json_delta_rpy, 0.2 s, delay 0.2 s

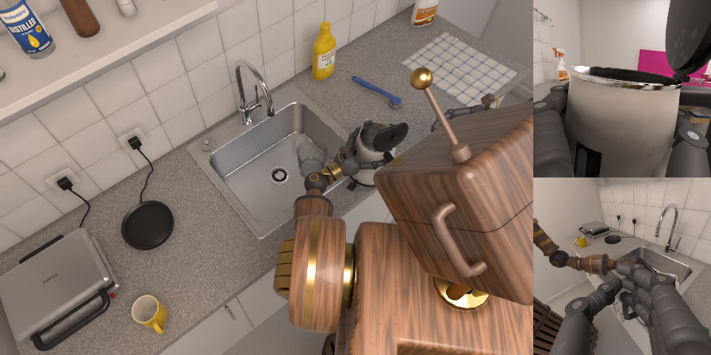R 547 -74 1267, -12 94 -31, 99 12 0, 0, tips 0 -8 145, 23 2 146, 0 6 148, -23 2 146. L 638 66 1060, 63 -76 12, -77 -64 0, 119, tips 0 68 146, 23 -65 147, 0 -69 147, -23 -76 145. Camera -159 215 2133, 51 15 -85, 15 -99 -8

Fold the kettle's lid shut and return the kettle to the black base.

{"left": {"grip": 0.83}}
